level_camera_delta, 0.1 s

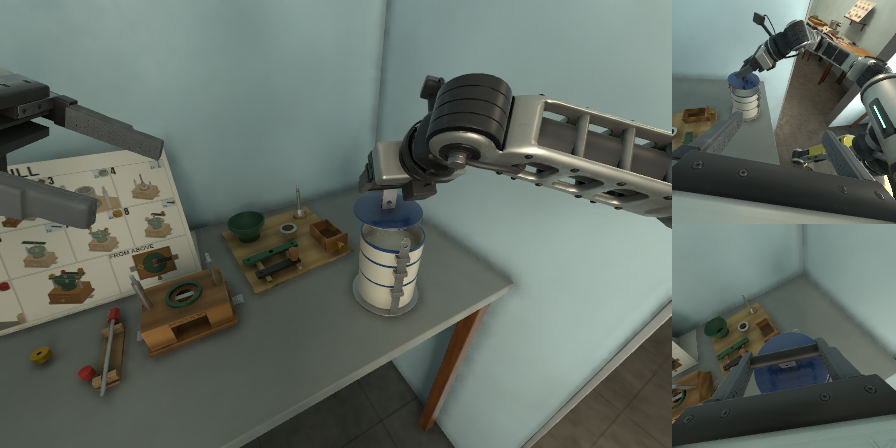R 90 197 410, -13 65 75, 99 0 17, 84. L -175 87 206, 87 47 14, 16 0 -99, 110. Base. Head -4 34. Camera 461, 0 56 83, 100 0 0

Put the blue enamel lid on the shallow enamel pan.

R516501511500507499490 L500500500 B500500500
